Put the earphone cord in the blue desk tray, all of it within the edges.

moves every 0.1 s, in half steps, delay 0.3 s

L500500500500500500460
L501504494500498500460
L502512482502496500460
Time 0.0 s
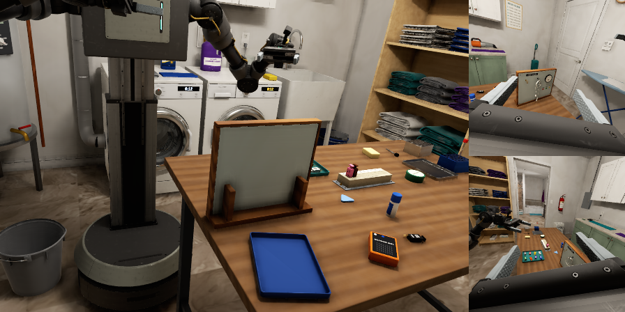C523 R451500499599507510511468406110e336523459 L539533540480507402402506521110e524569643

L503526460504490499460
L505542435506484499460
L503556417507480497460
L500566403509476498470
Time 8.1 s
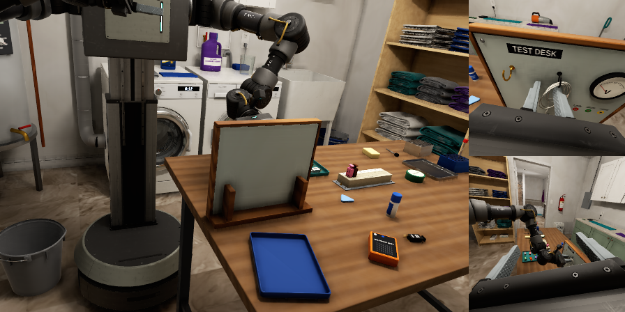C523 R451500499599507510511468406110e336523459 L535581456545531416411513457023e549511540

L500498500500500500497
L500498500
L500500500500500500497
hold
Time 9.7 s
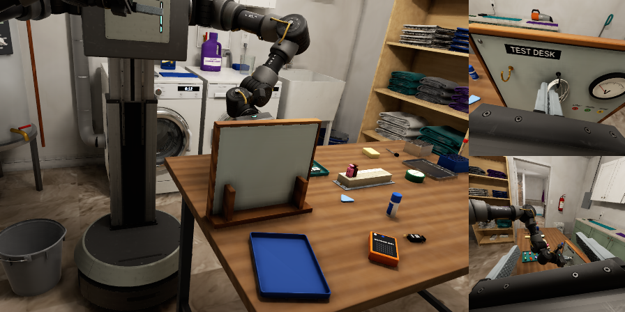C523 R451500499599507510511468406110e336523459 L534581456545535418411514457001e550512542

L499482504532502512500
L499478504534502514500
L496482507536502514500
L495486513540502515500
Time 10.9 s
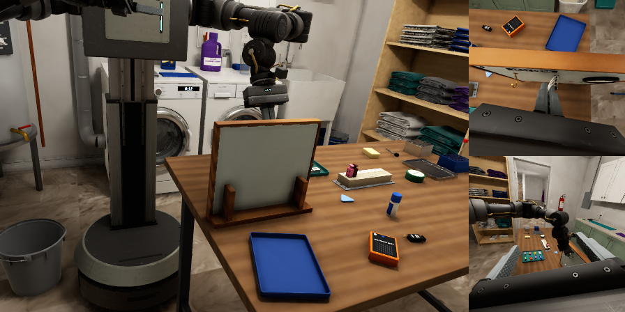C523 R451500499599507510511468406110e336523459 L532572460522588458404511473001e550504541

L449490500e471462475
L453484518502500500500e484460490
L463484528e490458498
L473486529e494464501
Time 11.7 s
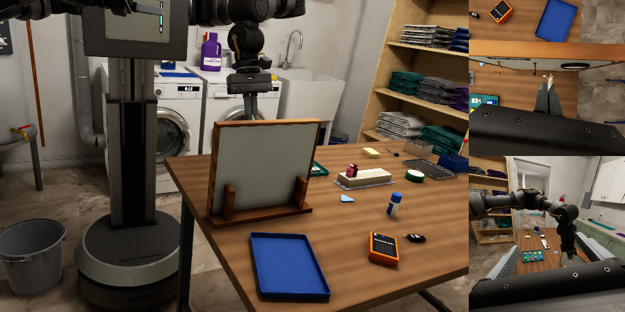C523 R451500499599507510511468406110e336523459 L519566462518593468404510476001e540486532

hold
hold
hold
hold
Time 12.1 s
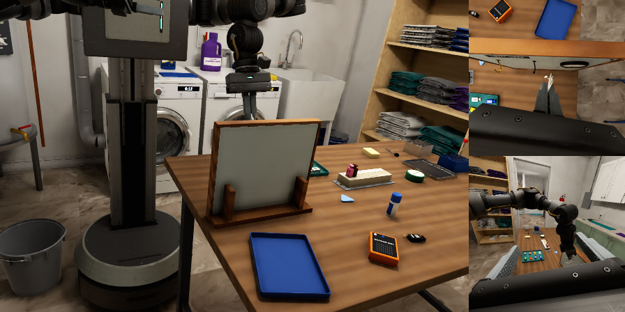C523 R451500499599507510511468406110e336523459 L519566462518593468404510476001e540486532

hold
hold
hold
hold
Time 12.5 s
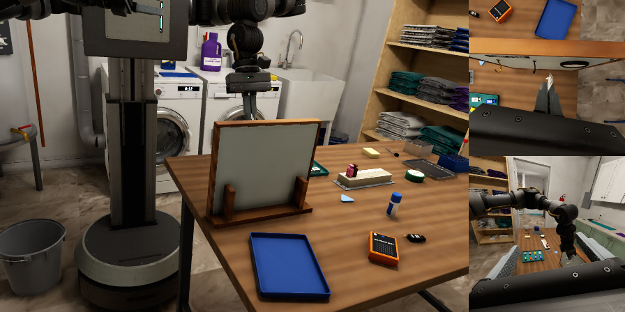C523 R451500499599507510511468406110e336523459 L519566462517593468403510476001e540486532

hold
hold
hold
hold
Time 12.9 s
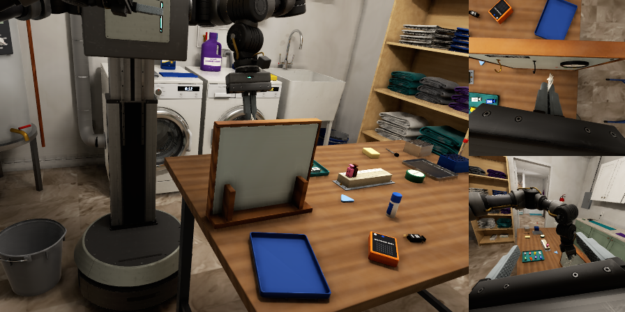C523 R451500499599507510511468406110e336523459 L519566462517593468403510476001e540486532

hold
hold
hold
hold
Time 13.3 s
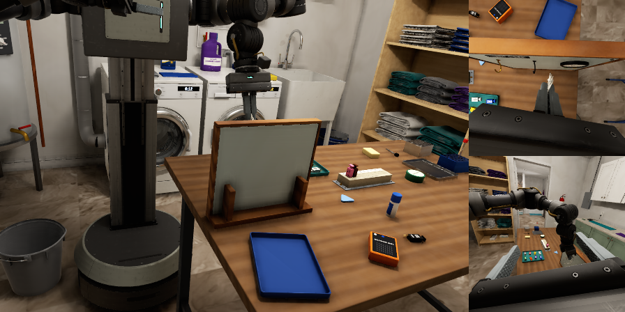C523 R451500499599507510511468406110e336523459 L519566462517593468403510476001e540486532

hold
L498498510
L493498523e506484510
L487494548e512472519
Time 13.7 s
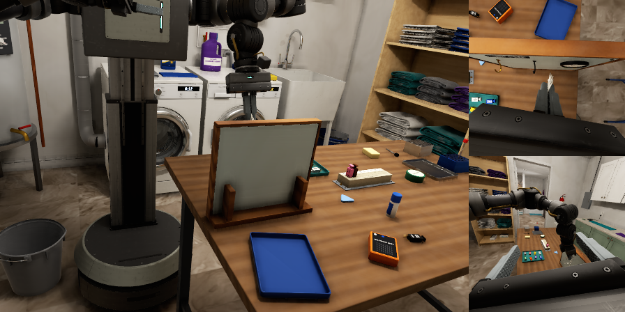C523 R451500499599507510511468406110e336523459 L519566462517593468403510476001e540486532

L480492569e511458523
L477490581e514458528
L477490579e513464526
L483494562
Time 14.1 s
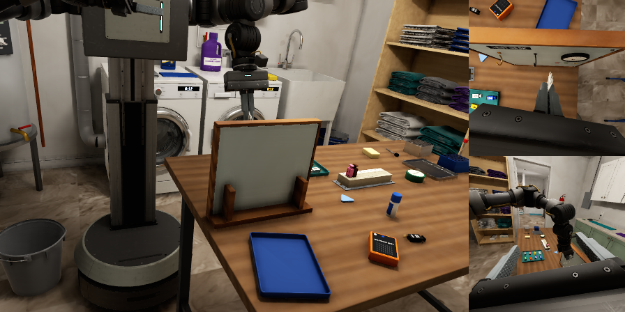C523 R451500499599507510511468406110e336523459 L516566470518593468404510476001e542482535

L488496540
L494500519
hold
L500500502
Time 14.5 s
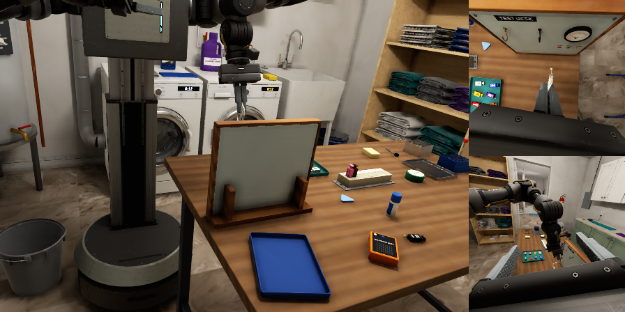C523 R451500499599507510511468406110e336523459 L512564482518593468403510476001e544477538

hold
hold
hold
B500500499
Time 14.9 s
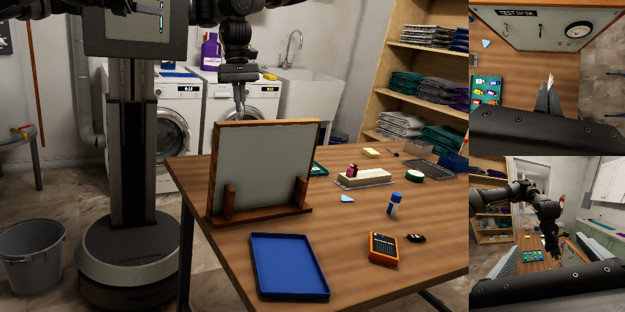C523 R451500499599507510511468406110e336523459 L512564483518593468403510476001e544477539

B502500492
B505500480
Re490490498 L497498497 B509500466
R495500495 B512500453
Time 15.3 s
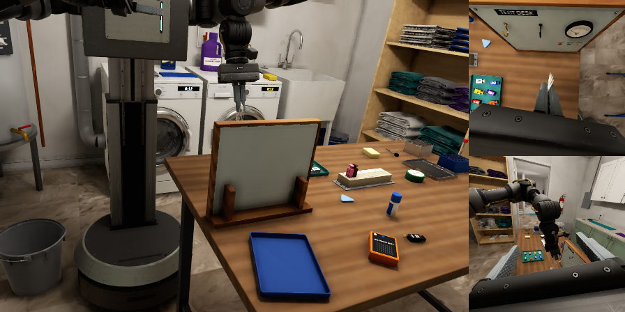C523 R451500499599507509511468406110e336523459 L512564483517593468403510476001e544477539

Re485480501 L495500495 B514499442
B516499434
Re491480502 B519499427
R498500501 L498500500 B520499422
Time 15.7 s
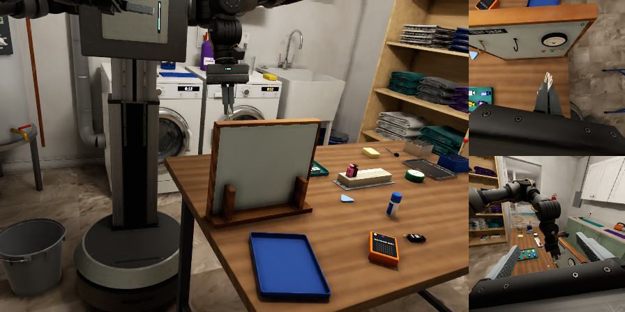C523 R440500489600507497499468405110e320521465 L499564466513593466401510488001e538477517

Re491486502 L499500498 B520498419
B520498418
B520498422
B519499427
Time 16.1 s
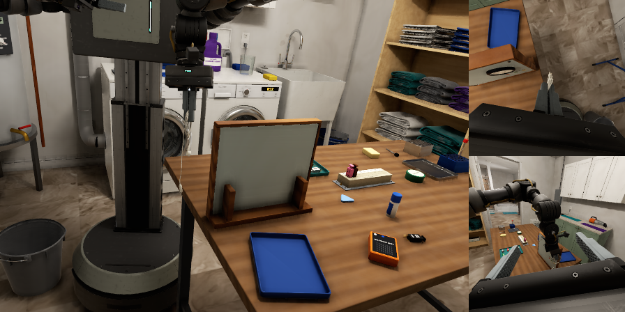C523 R420500477596507475478468408110e295518480 L471564441505593464401510510001e520477482

B518499432
B515499440
Re505510497 B513499449
R501500502 L501500502 B510499462
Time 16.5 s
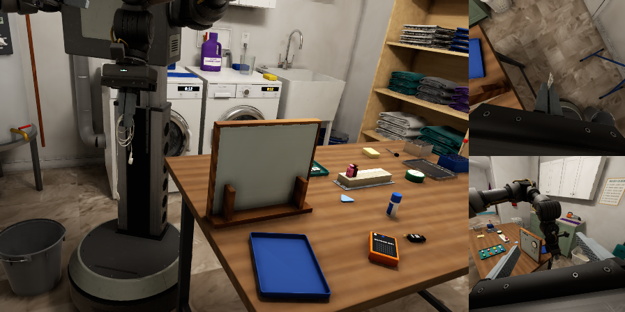C523 R399500470590507457461468414110e280517494 L443564425499593464405510529001e502477459

Re510518494 L503498503 B507500475
B503500488
R508498500e517528488 L508498502
R506498501 L506500501
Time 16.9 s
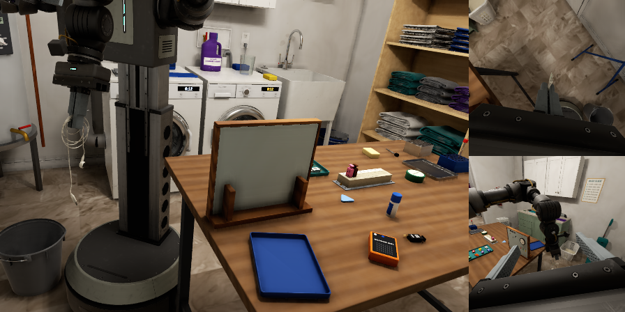C523 R383500467583507445449468420110e268519510 L421564417494593464410510542001e481477439

hold
hold
hold
hold
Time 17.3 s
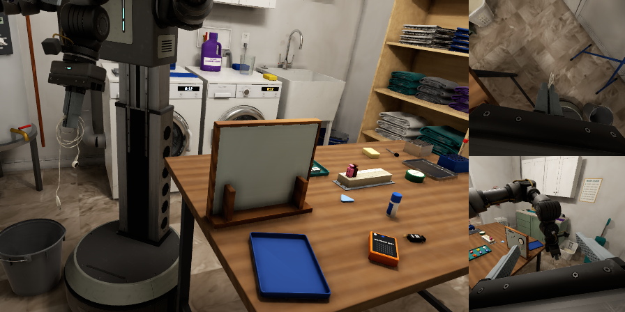C523 R384500467583507444449468420110e270523509 L421564417493593464410510543001e481476439

R502500500
hold
hold
hold
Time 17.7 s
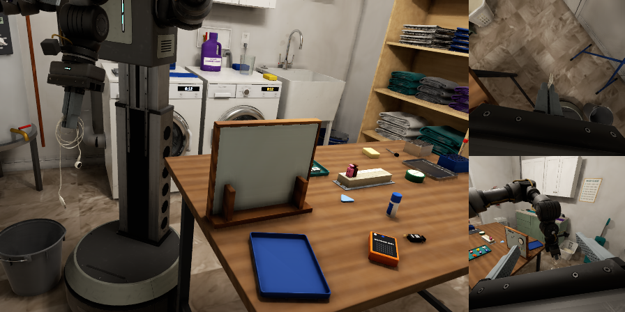C523 R384500467583507444449468420110e270523510 L421564416493593464410510543001e481477439

hold
hold
hold
hold
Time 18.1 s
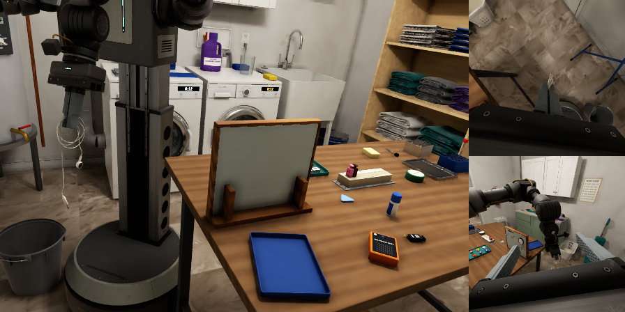C523 R384500467583507444449468420110e270523509 L421564416493593464410510543001e481477439

hold
hold
hold
hold
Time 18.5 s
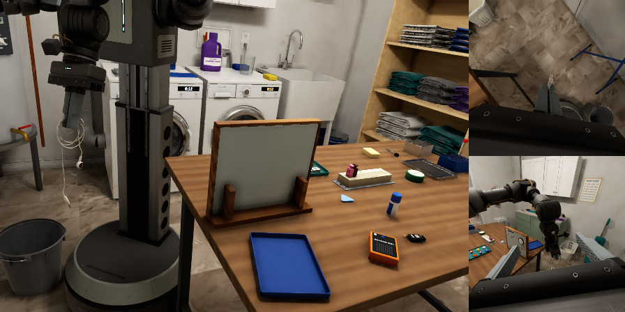C523 R384500467583507444449468420110e270523509 L421564416493593464410510543001e481477439

hold
hold
hold
L506500499
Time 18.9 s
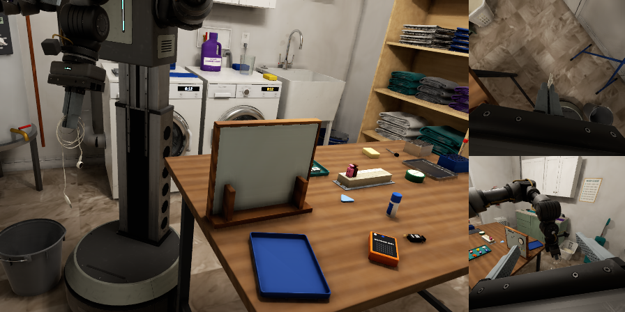C523 R384500467583507444449468420110e270523509 L421564416493593464410510543001e481477439

L515500497500498500500
L530498493500494500500
L546498488500492498500
L561498485500490498500e544490512
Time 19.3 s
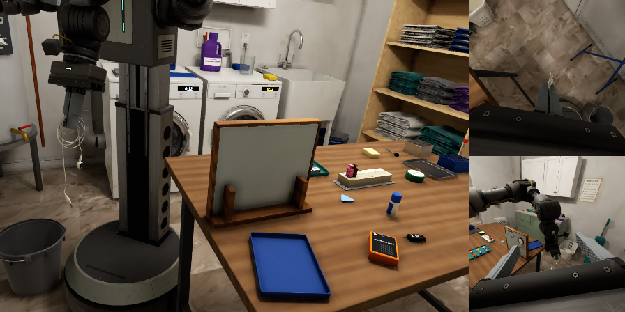C523 R384500467583507444449468420110e270523509 L422564416493593464410510542001e481477439

L574498482500490498500e551482518
L587496479500486498500e564482523
L600494478501484496500e574494526
L608496476501484496500e581502529
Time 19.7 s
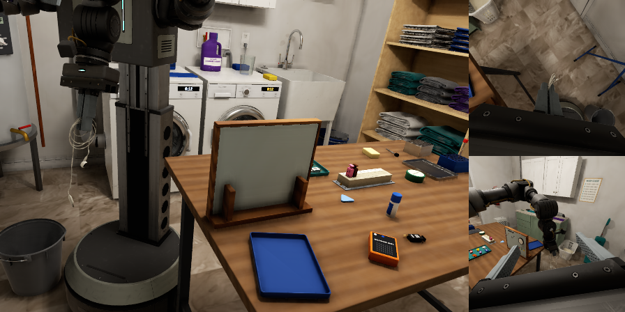C523 R384500467583507444449468420110e270523509 L431564414496593464408510537001e488477440

L615496473501482496500
L617496472501482496500
L617496472501482496500
L615496475501482496500
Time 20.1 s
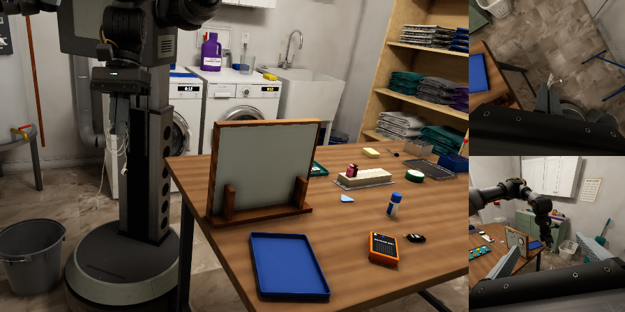C523 R384500467583507444449468420110e270523509 L450563410501594465405512528001e501475446

L616498480499482496500
L617498484499480496500e562512541
L618498488501480496500
L617498492501482496500
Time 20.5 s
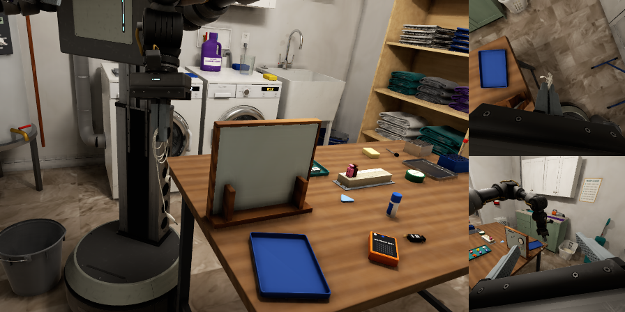C523 R384500467583507444449468420110e270523509 L473563406507594466402514517001e517478453

L617500499501482494500
L618502505499482494500
L619504511499480496500
L617506517501482496500
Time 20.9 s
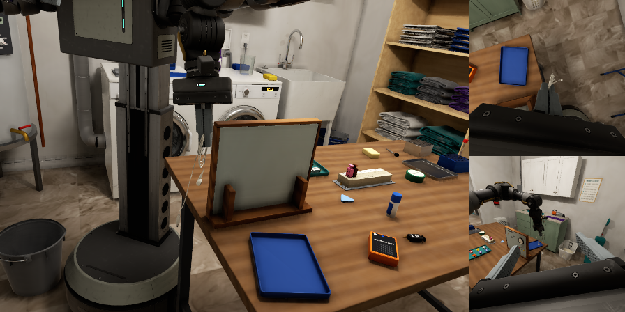C523 R384500467583507444449468420110e270523509 L498562405515594468401517503001e532482464

L617504519501482496500
L612504520501482496500
L606504521501482496500
L590504519499484496500
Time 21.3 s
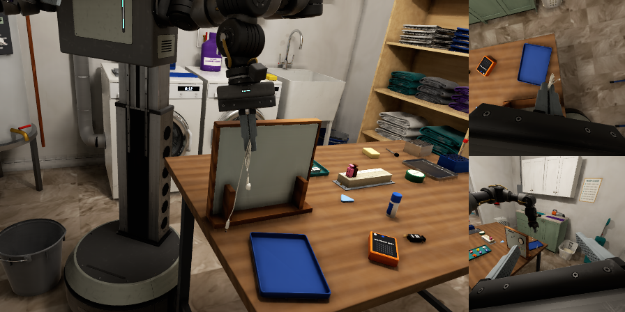C523 R384500467583507444449468420110e270523509 L518563407520593470402519493001e539487472

L576504516499488496500
L559502512501490496500
L547504509500492498500
L531512507
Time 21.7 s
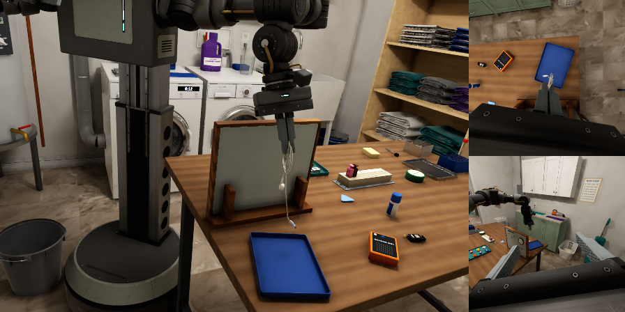C523 R384500467583507444449468420110e270523509 L539564412525593473404521481001e548494483

L521526505500496498500
L510542500500498498500
L500554492
L489556479
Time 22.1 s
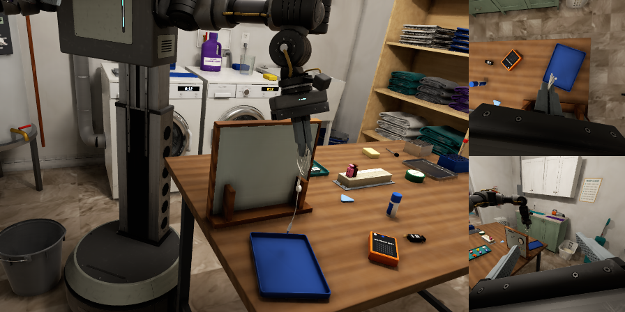C523 R384500467583507444449468420110e270523509 L546567414527593475405522477001e549496486

L482552465
L478556464
L478566472e478516464
L482574481
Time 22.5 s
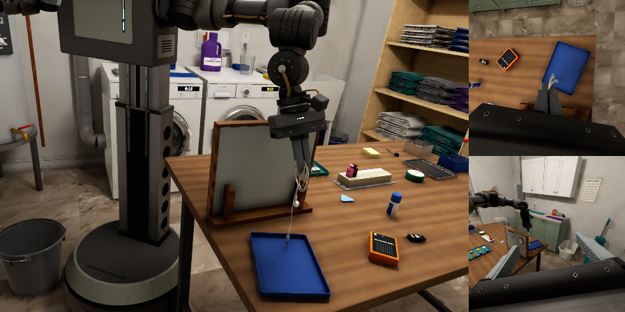C523 R384500467583507444449468420110e270523509 L546576411528593475405522477001e548497484

L485576484
L487572474
Re500502500 L490568465e466530459
L493562449
